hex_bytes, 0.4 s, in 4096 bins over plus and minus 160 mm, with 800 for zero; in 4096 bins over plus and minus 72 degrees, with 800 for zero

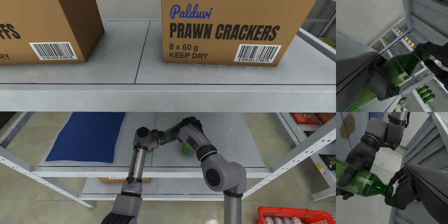R 92 454 363, 25 14 96, -95 -17 27, 15, tips 15 25 124, 22 65 125, 5 44 63, -12 43 56, -28 39 51. L 121 557 360, 91 0 -42, -42 0 -91, 24, tips 15 -21 123, 22 -64 124, 5 -56 124, -12 -63 120, -36 -83 110. Base. Head 0 48. Camera 695, 0 74 67, 100 0 0

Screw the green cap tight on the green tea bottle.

8037F98047D68087FDDD77DE6EB84C8198FD8598008008008008008007FD7F580C800800800800800800E86800800800800800800800800800800800800800800800800800800800800
